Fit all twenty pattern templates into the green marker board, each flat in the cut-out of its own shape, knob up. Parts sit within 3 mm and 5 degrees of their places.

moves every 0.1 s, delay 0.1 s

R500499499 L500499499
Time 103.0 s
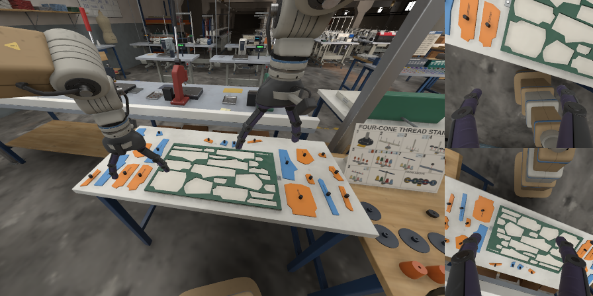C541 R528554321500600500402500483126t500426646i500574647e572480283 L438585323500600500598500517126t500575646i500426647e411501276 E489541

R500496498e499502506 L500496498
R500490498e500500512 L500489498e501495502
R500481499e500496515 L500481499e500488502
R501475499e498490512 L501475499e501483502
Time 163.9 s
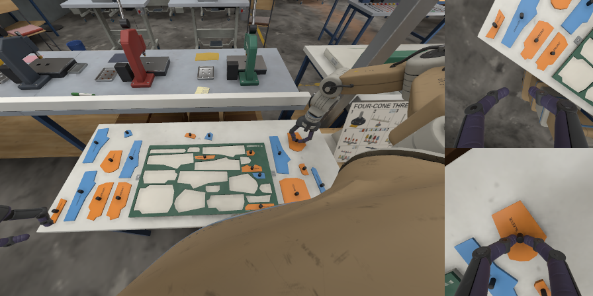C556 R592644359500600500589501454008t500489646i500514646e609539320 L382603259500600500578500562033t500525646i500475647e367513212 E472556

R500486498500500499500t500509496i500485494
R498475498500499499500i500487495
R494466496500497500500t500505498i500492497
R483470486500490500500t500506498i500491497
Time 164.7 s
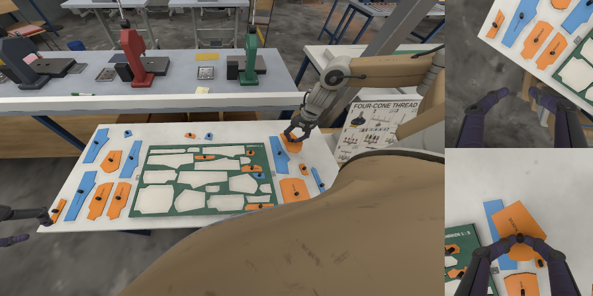C556 R573631345501600501600500493008t500490646i500514646e611535317 L382603259500600500578500562033t500525646i500475647e367513212 E472556

R447499456499466501500e472495524
R447498456499466501500
R446499455499465501500
R447499456499466501500
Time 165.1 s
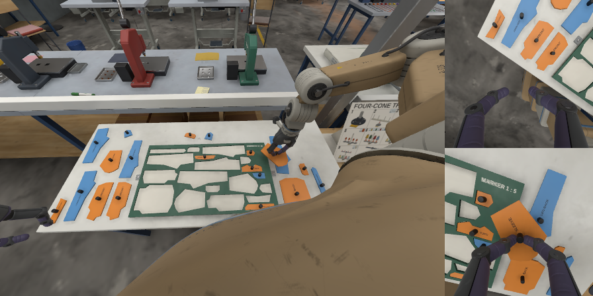C556 R551631327500600501591499542007t500490645i500513646e597534328 L382603259500600500578500562033t500525646i500475647e367513212 E472556

R447499456499466501500
R447499455499466500500t500508497i500487495
R448499456499467500500t500507497i500488495e416503514
R458505464499473501500t500504499i500493498
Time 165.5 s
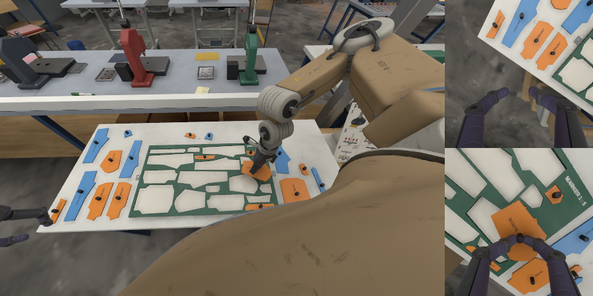C556 R529631309500600500561500579008t500489646i500513646e566536338 L382603259500600500578500562033t500525646i500475647e367513212 E472556

R474514477499482501500t500505498i500492497
R488520488499491501500t500506498i500491497
R497518496t500508497i500489496
R501512499t500509496i500487495
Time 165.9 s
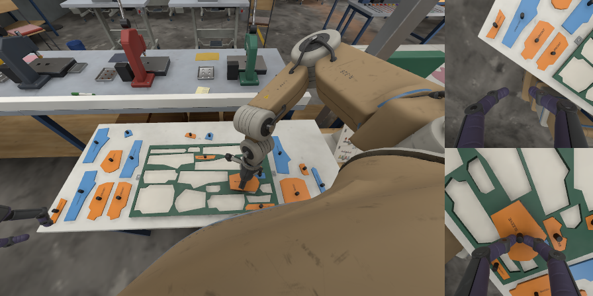C556 R522638303500600499546501589008t500489646i500514646e554542337 L383603259500600500578500562033t500525646i500475647e368513212 E472556

Rt500510496i500485494
Rt500506497i500490496
R501499499t500504498i500493497
hold
R501499500501501500500
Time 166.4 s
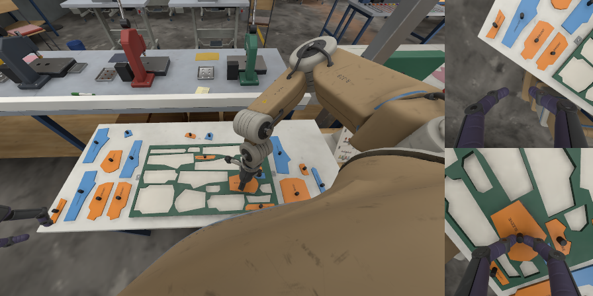C556 R522639303499600499546501589008t500489646i500514646e555544337 L382603259500600500578500562033t500525646i500475647e368513212 E472556

R502500500501503500500
R502501499501503500500
R501502499
R501502499
